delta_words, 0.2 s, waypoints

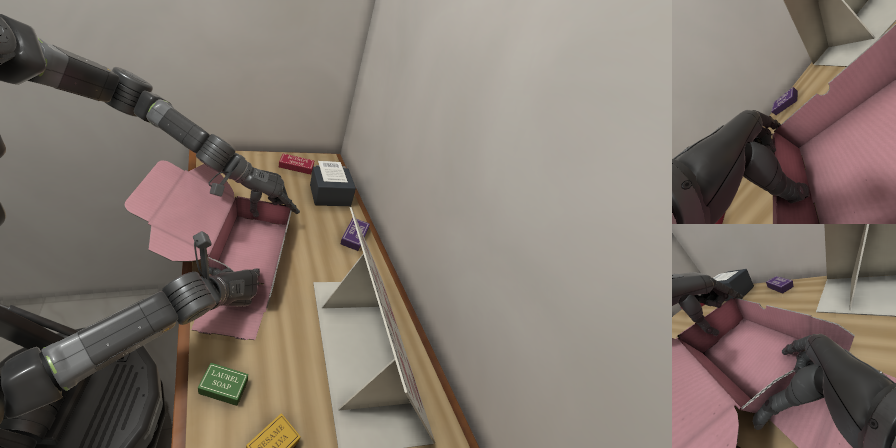R -110 689 563, -27 68 69, 96 11 27, 72, tips 27 -15 117, 23 99 126, 6 45 75, -10 40 66, -20 39 59. L -44 654 773, 28 95 13, -96 28 5, 67, tips 20 7 123, 15 -106 124, 6 -43 76, -10 -40 66, -21 -39 60. Base. Camera 716, 12 65 75, 98 -19 0

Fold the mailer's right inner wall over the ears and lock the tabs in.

R left 5 down 15 away 6 tipleft 4 close 15t508510502i495501499m500498499r501500500l500500501 L left 2 down 9 away 2 tipaway 1 close 2t490499500i500500500m500501499r500501500l501500500 B500500500
